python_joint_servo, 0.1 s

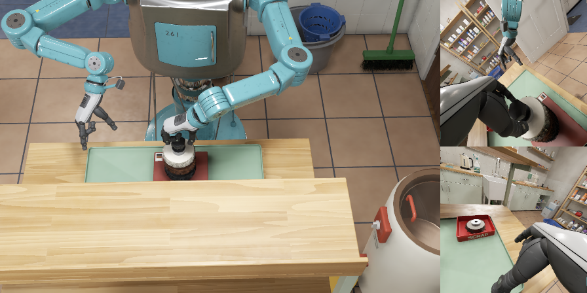R joints 85 59 -86 132 -144 88 -54, 504 -228 139, 29 31 -91, 72 -69 0, 66, tips 15 -8 124, 15 101 125, 6 43 74. L joints 97 23 -81 78 106 -67 -34, 540 20 191, 0 1 -100, -6 100 1, 31, tips 15 -15 124, 15 -79 125, 7 -43 74. Torso joints 262. Base. Camera 1506 192 1572, -57 -3 -82, -7 100 1
right.servo_j([1.489, 1.028, -1.494, 2.306, -2.518, 1.528, -0.934])
right.gripper.move(0.066)
right.move_thumb(0.015, -0.008, 0.124)
right.move_index(0.015, 0.101, 0.125)
right.move_middle(0.006, 0.043, 0.074)
left.servo_j([1.692, 0.400, -1.411, 1.369, 1.844, -1.166, -0.601])
left.gripper.move(0.031)
left.move_thumb(0.015, -0.015, 0.124)
left.move_index(0.015, -0.079, 0.125)
left.move_middle(0.007, -0.043, 0.074)
torso.move(0.262)
base.move(0.000, 0.000, 0.000)

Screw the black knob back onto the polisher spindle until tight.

right.servo_j([1.489, 1.028, -1.494, 2.306, -2.518, 1.529, -0.934])
right.move_thumb(0.015, -0.009, 0.125)
right.move_index(0.015, 0.102, 0.126)
right.move_middle(0.006, 0.044, 0.074)
left.servo_j([1.754, 0.482, -1.510, 1.605, 1.568, -0.999, 0.033])
